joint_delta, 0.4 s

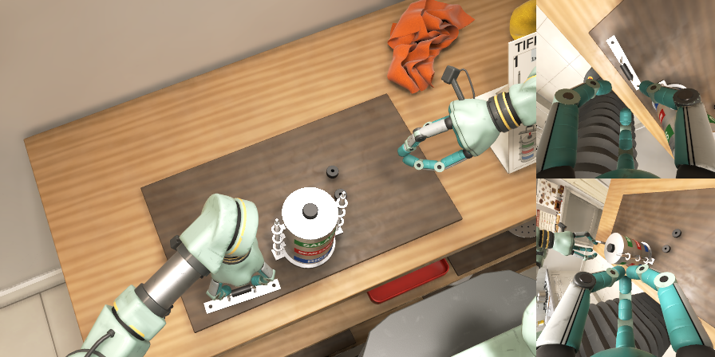R joints 52 46 -36 127 -114 82 -31, 440 -79 256, 21 79 -58, -15 -56 -82, 3, tips 0 -10 147, 8 5 146, -9 5 147. L joints 72 56 -67 128 -139 129 19, 386 261 147, -1 1 -100, 100 -8 -1, 44, tips 0 30 147, 26 -15 147, -26 -15 147. Torso joints 413. Base. Camera 61 313 1205, 41 -15 -90, -39 -92 -3

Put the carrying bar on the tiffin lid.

R500500500500500500500501t500500500i500500500m500500500 L430501484493461435521499t500500500i500500500m500500500 B500500500
